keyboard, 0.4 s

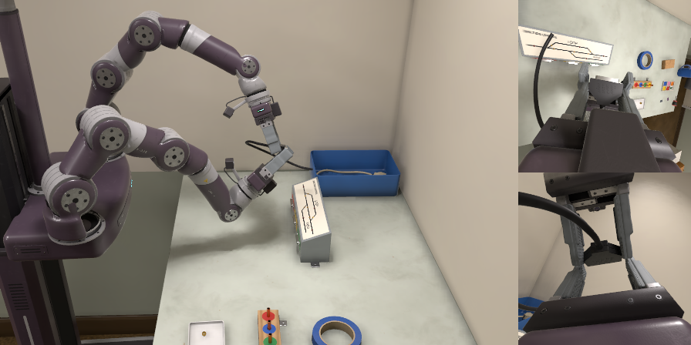R 77 672 1273, 72 -66 20, -10 -38 -92, 72. L 47 659 1280, 34 87 -37, -8 -36 -93, 54. Base. Camera 958, 0 50 87, 100 0 0

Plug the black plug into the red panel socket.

R> a11 f10 s4 L> x10
